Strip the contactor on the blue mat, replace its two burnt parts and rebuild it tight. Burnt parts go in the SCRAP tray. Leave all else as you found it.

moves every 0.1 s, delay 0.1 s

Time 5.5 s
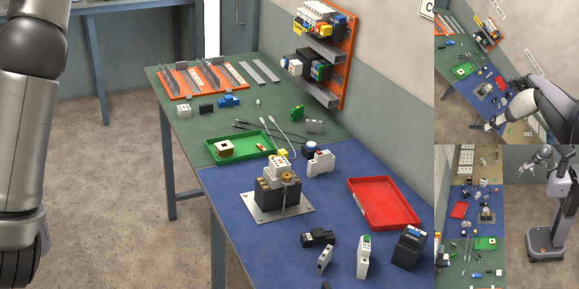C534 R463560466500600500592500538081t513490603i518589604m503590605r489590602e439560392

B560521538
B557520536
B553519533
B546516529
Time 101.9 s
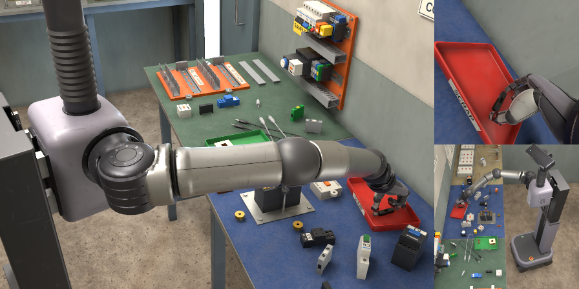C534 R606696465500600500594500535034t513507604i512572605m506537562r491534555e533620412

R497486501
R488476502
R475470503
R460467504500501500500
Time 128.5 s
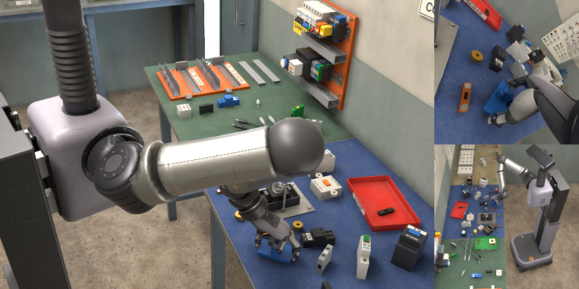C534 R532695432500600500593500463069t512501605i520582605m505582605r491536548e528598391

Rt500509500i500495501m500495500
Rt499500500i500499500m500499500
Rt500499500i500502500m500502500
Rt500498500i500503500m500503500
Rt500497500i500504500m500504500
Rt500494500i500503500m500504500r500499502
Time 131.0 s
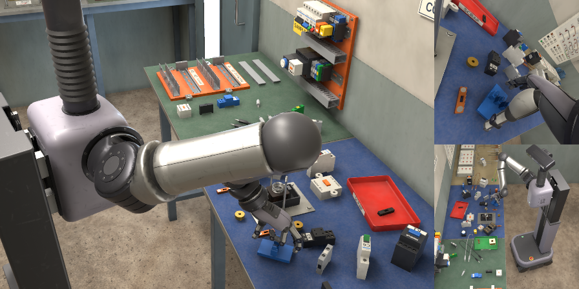C534 R532689432500600500593500463081t513492604i520586605m505587605r491534555e526594388

R503465524500489500500t500512500i500488500m500488500
R504464537500483500500t500511500i500490500m500488500
R506465547500479500500t500505500i500497500m500497500
R506467552500477500500t500504500i500497500m500498500
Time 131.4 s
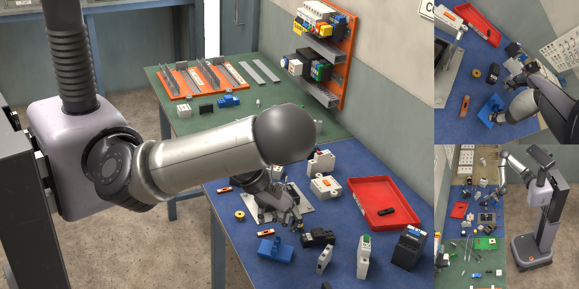C534 R533679439500600500597500474053t513506605i520571605m505573605r491534555e523588387

R506468553500477499500t500503500i500498500m500498500
R506471552500477499500t500510499i500495500m500494499r500500498
R506479551500477500500t500502500i500499500m500499500r500500501
R506490549500478500500t500498500m500499500r500500501
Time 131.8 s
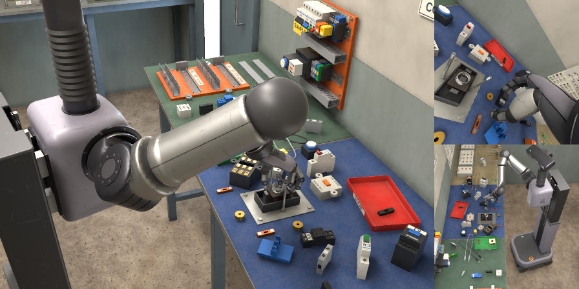C534 R536667457500600500600500502043t513513604i520568605m505568605r491534555e521582394

R505505541500481500500i500501500r500500501
R503517531501486500500
R502527521501491500500t500499500e511518519
R501531514501494500500
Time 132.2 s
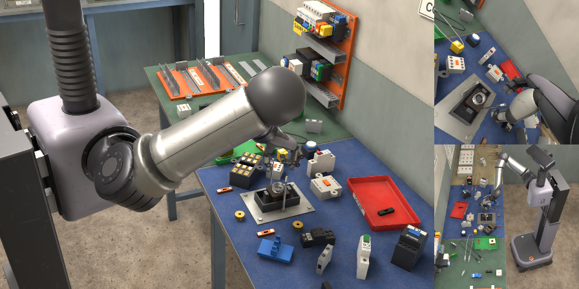C534 R538667473500600499597500526044t513511604i520568605m505568605r491534556e522583403

R500523508500496500500
hold
R499503501
R498500500
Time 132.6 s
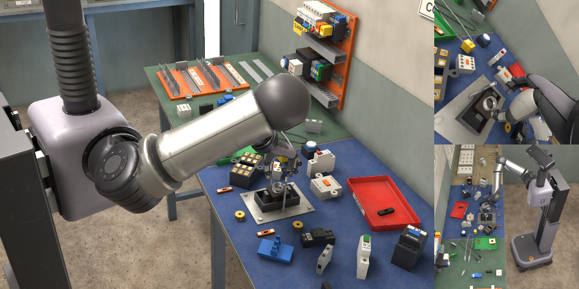C534 R539676476500600500595500532044t513511604i520568605m505568605r491534556e525588408

hold
hold
hold
R499509500
R499519501
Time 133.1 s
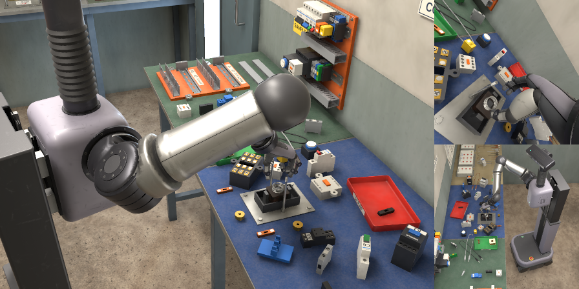C534 R539676476500600500595500532044t513511604i520568605m505568605r491534556e525588408

R500524501
R500521501
hold
R499505500
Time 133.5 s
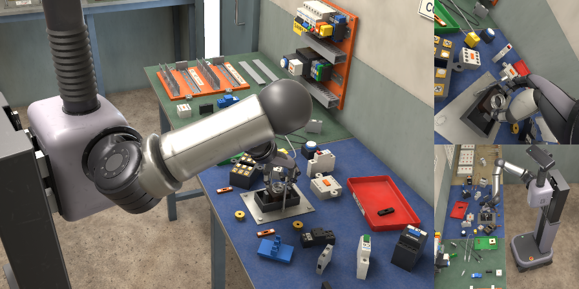C534 R539684477500600500595500532044t513511604i520568605m505568605r491534556e526592411

hold
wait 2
Rt500505500i500495500m500495500
hold
Rt500505500i500495500m500495500
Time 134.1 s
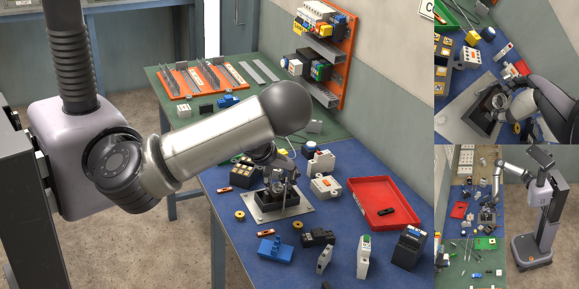C534 R539685477500600500595500532042t513512605i520567605m505567605r491534556e527593411

Rt500504500i500495500m500495500
Rt500504500i500495500m500495500
Rt500504500i500495500m500495500
Rt500504500i500495500m500495500
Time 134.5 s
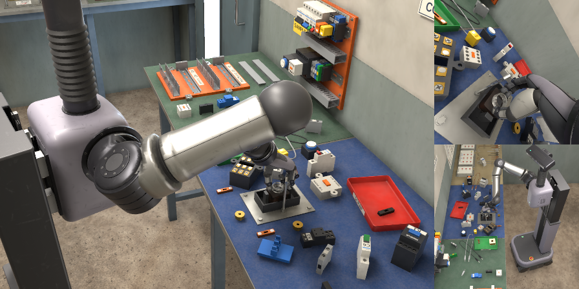C534 R539685477500600500595500532030t513517605i520560605m505560605r491534556e527593411

Rt500505500i500495500m500495500
Rt500501500i500499500m500499500
Rt500506499i500498499m500498499r500500499
Rt501510497i499497498m500497498r500500497
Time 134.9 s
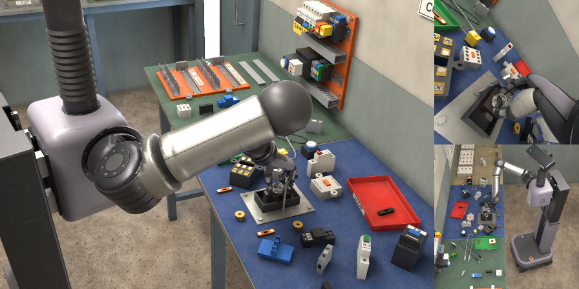C534 R539685477500600500595500532025t513518605i520556606m505556606r491534556e527593411

Ri499496499
Rt500510498i499495499m500495498
Rt500506499i500496500m500496499r500500498
Rr500500498
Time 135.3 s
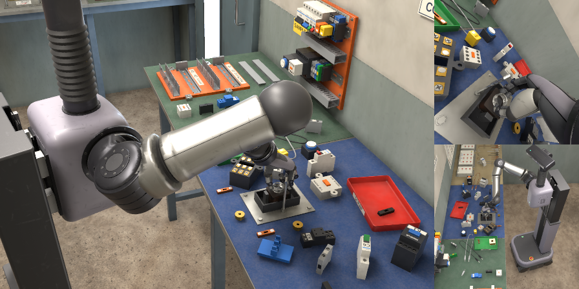C534 R539685477500600500595500532024t513520604i520557605m505557605r492534553e527593411

Rr500500498
Rr500501498
hold
R499493500
R498481500
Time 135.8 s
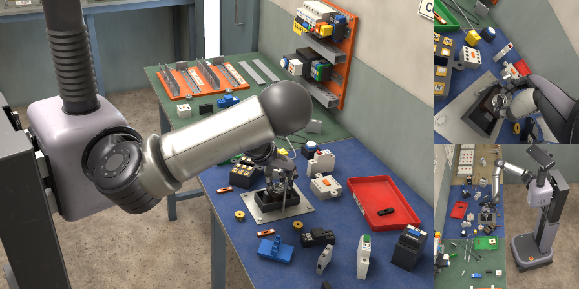C534 R539685477500600500595500532024t513520604i520556606m505557605r491534550e527593411

R494465501
R487452501e488475484
R480453502
R476466502
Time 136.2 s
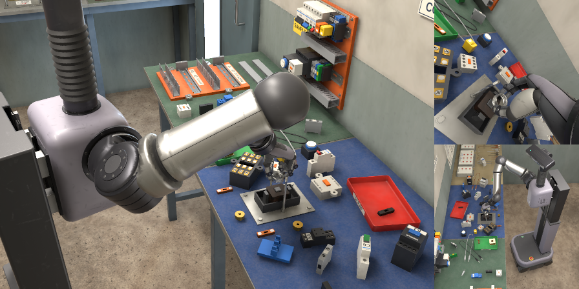C534 R537674477500600500595500532024t513520604i520556606m505557605r491535550e524587408

R471489503500500500500
R464513504
R459532504
R457544504
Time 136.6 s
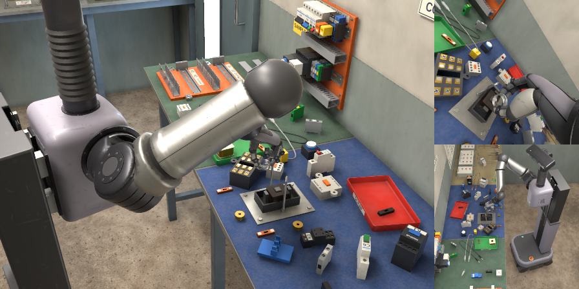C534 R527668477500600500595500532024t513520604i520556606m505557605r491535550e521582409

R459549504
R462552503
R471547502e502535540
R482537501e502530527
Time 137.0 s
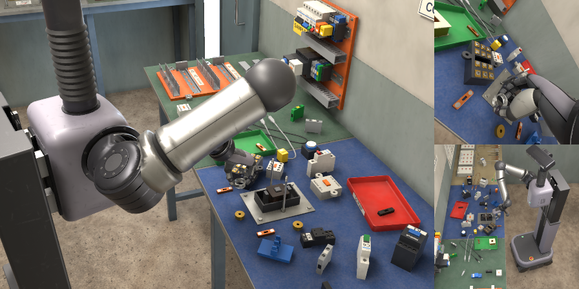C534 R513685479500600500595500532024t513520604i520556606m505557605r491535550e522590426

R492523501e502520514
R497511500
Rt502507499i499496499
hold
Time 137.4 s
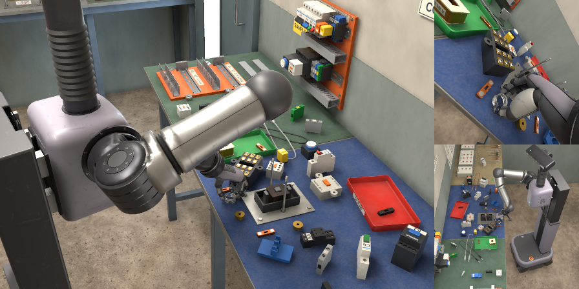C534 R508695479500600500595500532024t513520604i520556606m505557605r491535550e522598433

hold
Rt500506499i500497499m500497499
Rt500502500i500499500m500499500
Rt500499500i500501500m500501500
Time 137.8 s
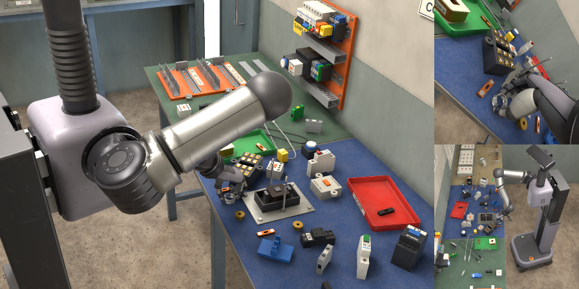C534 R508696479500600500595500532024t514519605i520556606m505556605r491535550e522598433

Rt500498500i500502500m500503500
Rt500497500i500504500m500504500
Rt500496500i500505500m500505500
Rt500498500i500506500m500504500r500499503
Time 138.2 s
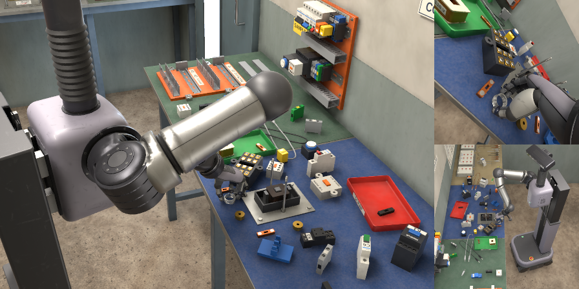C534 R508695479500600500595500532029t514517605i520558606m505559605r491535550e522598433

Rt499499500i500503500r500499504
Rr500499504
Rr500500503
hold
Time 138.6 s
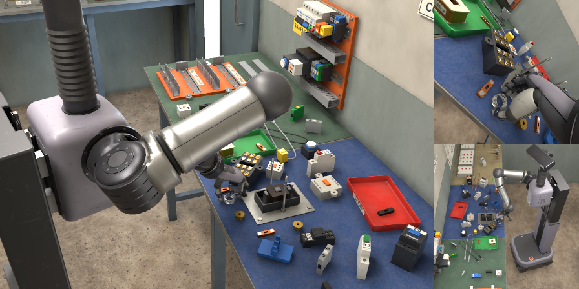C534 R508695479500600500595500532036t513515605i520563606m505563605r492534553e522598433

Rt500501500
Rr500500501
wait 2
R500487500
R500475500
R500466500
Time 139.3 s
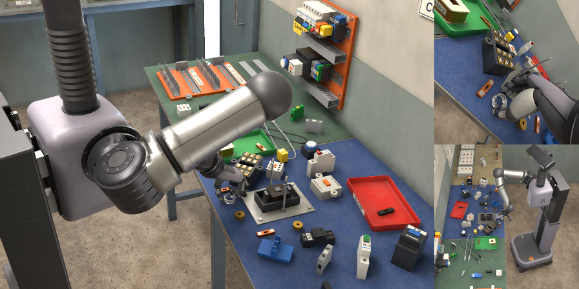C534 R508694479500600500595500532035t513515605i520563606m505563605r492534556e522598433

R499466500
R499476500
hold
hold
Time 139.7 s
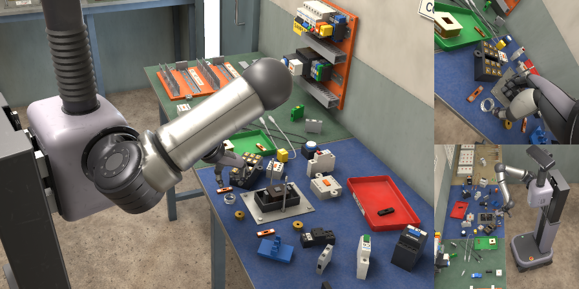C534 R508683479500600500595500532035t513516605i520563606m505563605r492534556e521589427

hold
hold
Rt500497500i499504500m500497498
Rt499489501i497512501m499485489
Rt500481500i495520500m499475473
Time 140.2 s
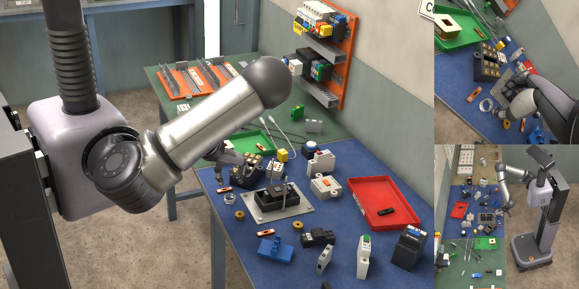C534 R508683479500600500595500532035t513515605i520564606m505562605r492534556e521589427

Rt500478499i495521498m500479465
Rt500484498i495513497m501489473
hold
Rm501499494
